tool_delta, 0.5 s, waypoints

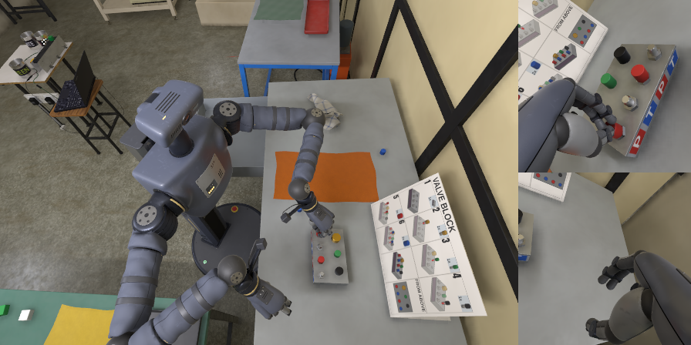R -39 878 87, 1 100 0, 82 -1 -57, 49, tips 15 15 124, 24 79 125, 7 79 125, -10 40 66, -22 39 60. L 130 981 327, 1 100 -2, -77 2 64, 0, tips 15 -43 122, 24 -57 126, 6 -54 123, -10 -40 63, -21 -39 57. Base. Camera 1919, -8 85 52, 100 10 0

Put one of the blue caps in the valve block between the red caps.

R612467528501500484496t500502500i499498500m499498499r500500501l501500500 L432495471498499490545t501526503i500480500m500477502r500500503l500500503 B500500500
